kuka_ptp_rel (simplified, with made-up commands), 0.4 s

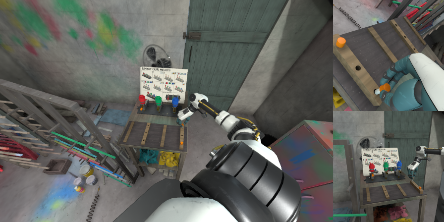R joints 2 56 82 90 -76 -76, 372 -476 879, 1 -3 -100, 44 90 -2, 6, tips 16 37 123, 25 58 125, 7 59 125, -10 41 57, -22 41 52. Torso joints 433. Base. Head -40 45. Camera 55 -58 1538, 54 -45 -71, -64 -77 0

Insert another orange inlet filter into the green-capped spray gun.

PTP_REL {A1 -1.75, A2 -2.29, A3 14.11, A4 -18.96, A5 4.39, A6 5.94}
GRIP(0.0)
SET_ring({ring_x 0.4, ring_y 1.7, ring_z -0.9})
